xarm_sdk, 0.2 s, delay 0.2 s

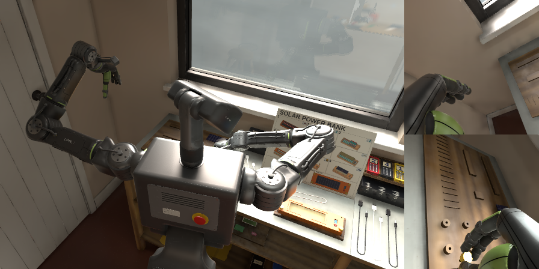R 433 -18 74, 2 2 -100, 72 69 3, 7, tips 15 36 125, 24 60 125, 6 57 125, -10 41 57, -22 42 51. L 402 447 393, 0 0 -100, -100 0 0, 96, tips 15 12 123, 21 -106 124, 4 -106 125, -13 -107 122, -28 -104 102. Base. Camera -556 -154 1006, 77 17 -62, 24 -97 3
right.set_servo_cartesian([433.2, -18.2, 74.4, 178.0, -0.1, 133.9])
right.set_gripper_position(65)
right.move_thumb(14.7, 36.4, 124.5)
right.move_index(24.2, 59.9, 124.9)
right.move_middle(6.3, 57.5, 125.4)
right.move_ring(-9.6, 41.5, 56.8)
right.move_little(-21.9, 41.6, 51.2)
left.set_servo_cartesian([402.0, 447.4, 393.4, 179.9, -0.1, -90.0])
left.set_gripper_position(850)
left.move_thumb(15.1, 12.0, 123.1)
left.move_index(21.1, -105.6, 124.2)
left.move_middle(4.0, -106.2, 125.3)
left.move_ring(-12.5, -106.9, 121.5)
left.move_little(-28.1, -104.4, 102.2)
base.move(0.0, 0.0, 0.0)

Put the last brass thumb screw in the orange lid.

right.set_servo_cartesian([409.8, -101.5, 75.9, 178.1, -0.4, 151.7])
right.set_gripper_position(0)
right.move_thumb(15.7, 48.2, 120.5)
right.move_index(23.1, 54.4, 123.5)
right.move_middle(5.7, 52.6, 123.5)
right.move_ring(-10.3, 42.9, 55.2)
right.move_little(-21.4, 41.1, 51.5)
left.set_servo_cartesian([401.7, 445.5, 394.5, 179.9, -0.1, -90.0])
base.move(0.1, 0.0, 0.0)
